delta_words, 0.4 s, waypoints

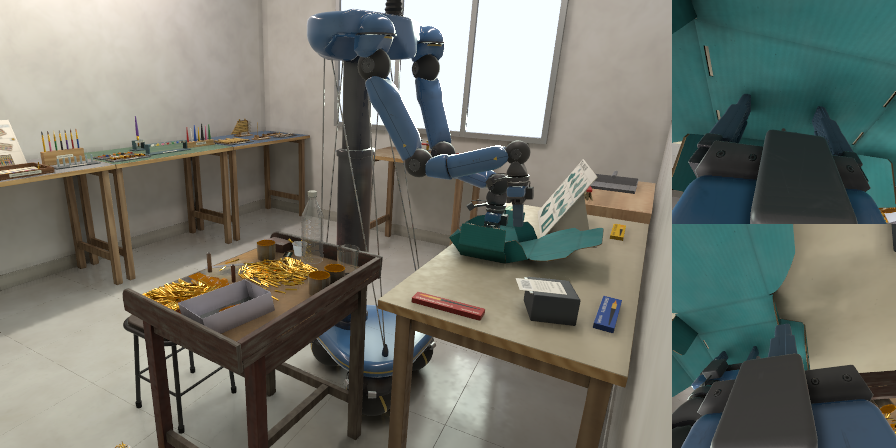R 593 441 1431, 12 99 -7, -51 0 -86, 0. L 583 582 1620, 0 100 0, -50 0 -86, 90. Base. Camera 596, 1 30 95, 100 -2 0

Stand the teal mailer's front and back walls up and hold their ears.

R right 45 down 76 near 9 tipnear 1 tipright 3 L right 2 down 12 away 1 tipaway 0 open 1 B500500500
